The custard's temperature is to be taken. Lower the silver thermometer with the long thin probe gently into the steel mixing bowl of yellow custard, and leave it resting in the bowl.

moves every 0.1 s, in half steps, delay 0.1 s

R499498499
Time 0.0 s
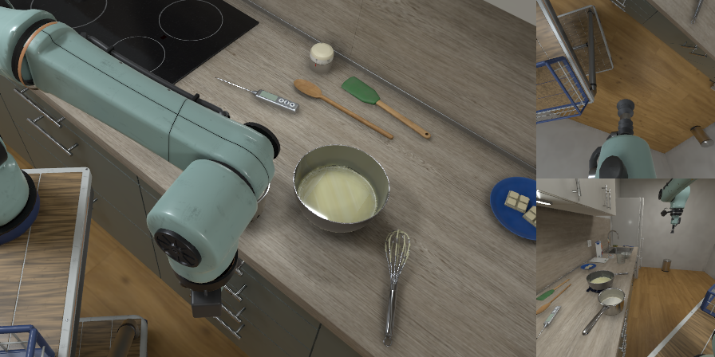C554 R488661316500600500600500508040e416611376

R498500507
R500506520
R504512538
R505520559
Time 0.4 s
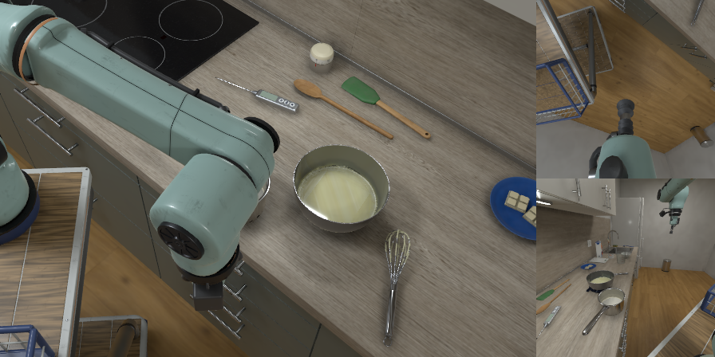C554 R489663321500600500600500508040e415610379

R507528579
R510532591
R511534598
R511536601
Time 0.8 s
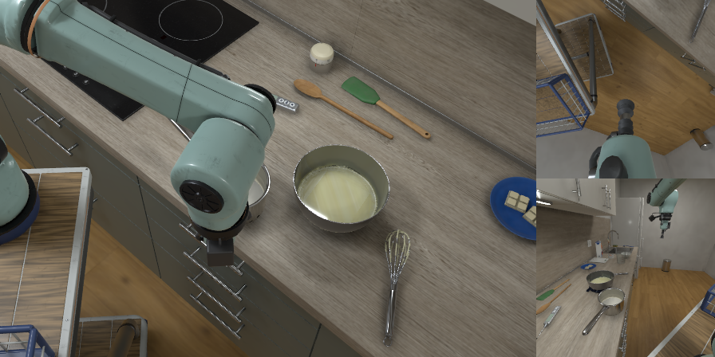C554 R492670341500600500600500508040e411606387

R510534599
R510534596
R511536598
R511536598
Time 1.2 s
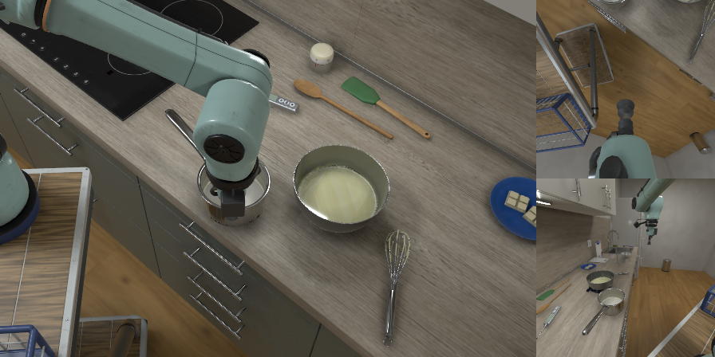C554 R495678363500600500600500508040e409605394

R511536598
R511536598
R513536596e510504516
R511538595
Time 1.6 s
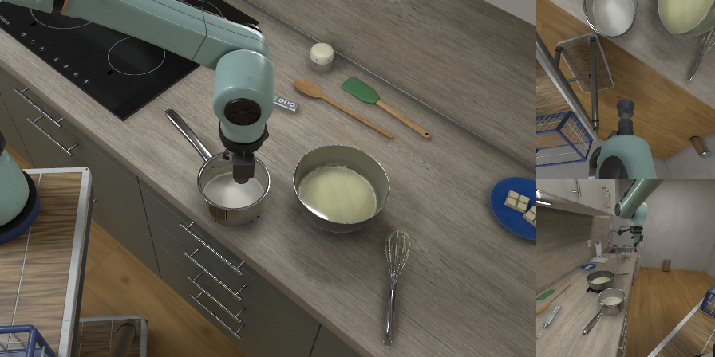C554 R498687386500600499600500508040e411605399

R510538596
R511536598
R511538595
R510540596
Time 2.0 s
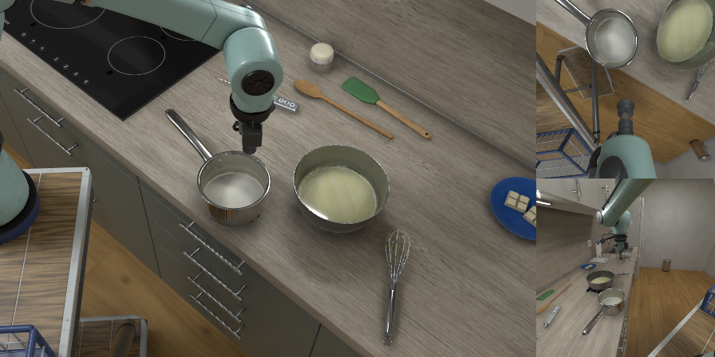C554 R501696408500600500600500508040e415607405

R510540596
R511538595
R511540595
R511540595
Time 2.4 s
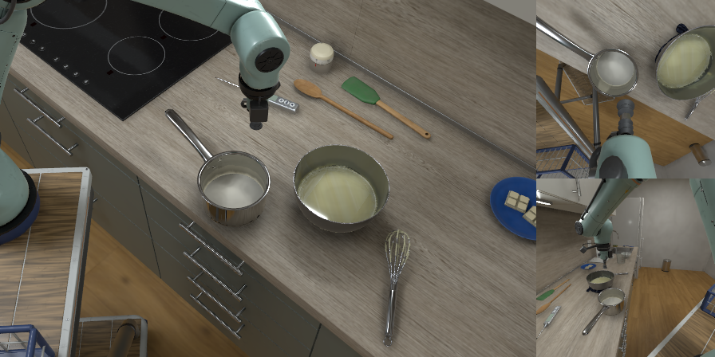C554 R504706430500600500600500508040e422611413

R511542595
R510542593
R510542593
R510544593e536536543
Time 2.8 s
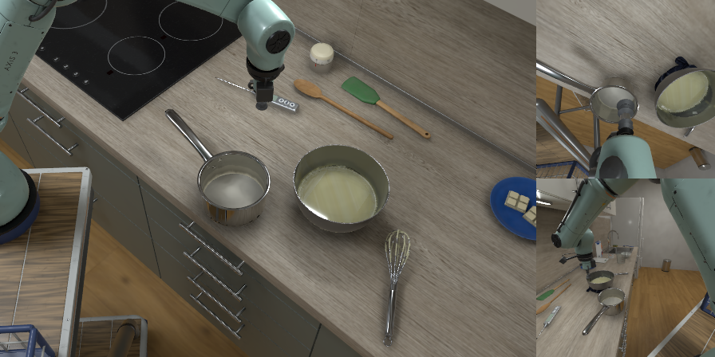C554 R507716451500600499600500508040e430618423

R510546593
R510548591
R510550591
R510550588
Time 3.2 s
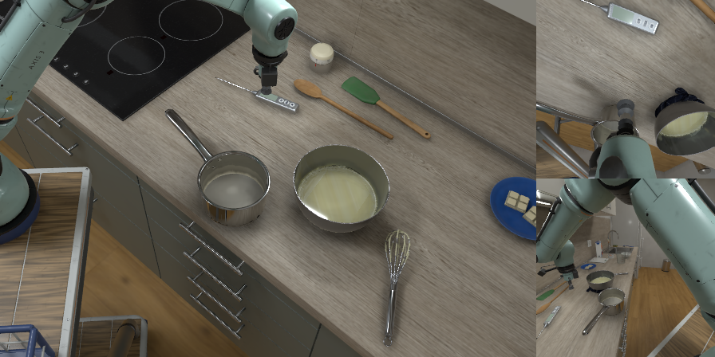C554 R509727473500600499600500508040e438628435

R510552585
R510554579
R507550568
R505544554
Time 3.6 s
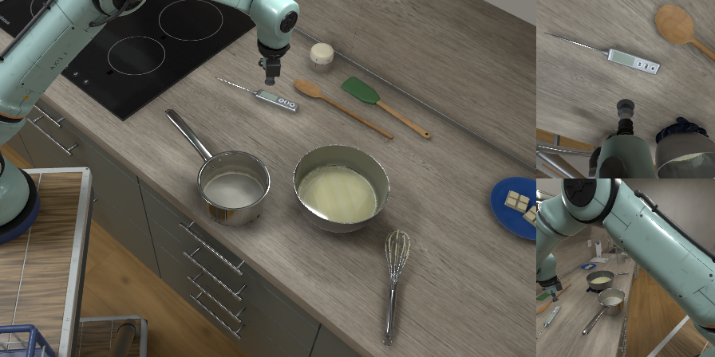C554 R512739491499600499600501508040e444641447

R504534535
R501522521
R500510508
R500502503
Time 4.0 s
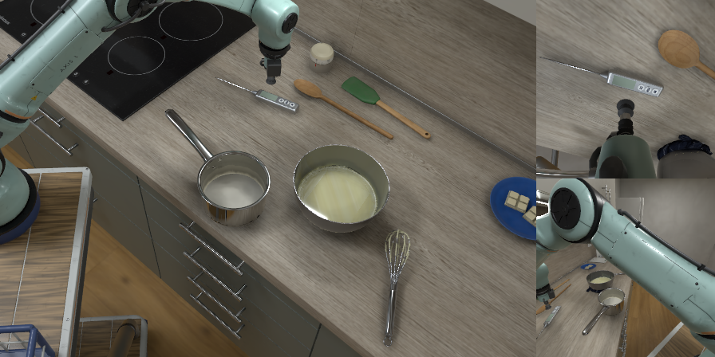C554 R513745497500600500600500508040e446647451

R499498499
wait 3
R497496497
R496494496
hold
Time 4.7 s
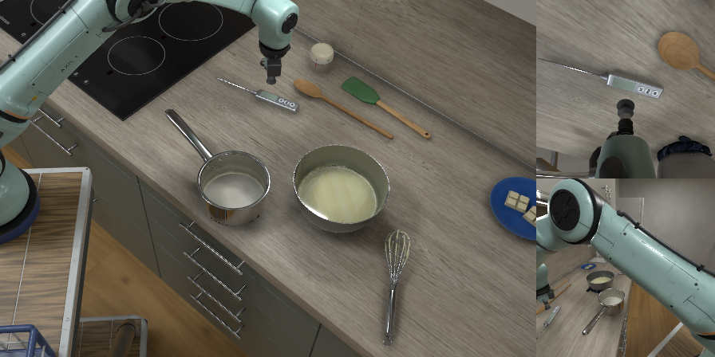C554 R512745497500600500600500508040e445647451

hold
hold
R499506499
R500516500
R501528501
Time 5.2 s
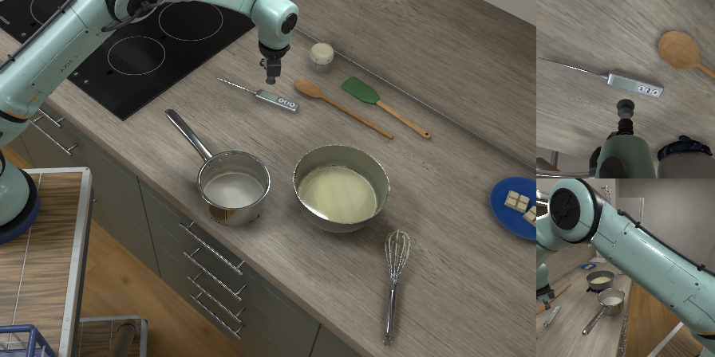C554 R512747497500600500600500508040e446648451

R501538504
R501538504
R500534500501500499460
R499526499
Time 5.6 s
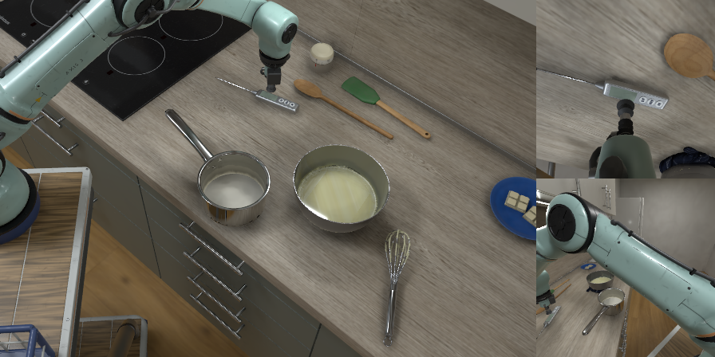C554 R513755498500600500600500508040e448653454

R499522499
R499514499
R499508499
hold
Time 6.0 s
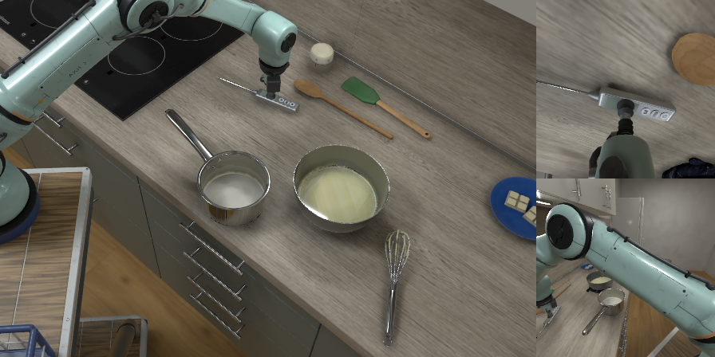C554 R513760498500600500600500508000e449656454

hold
hold
hold
hold
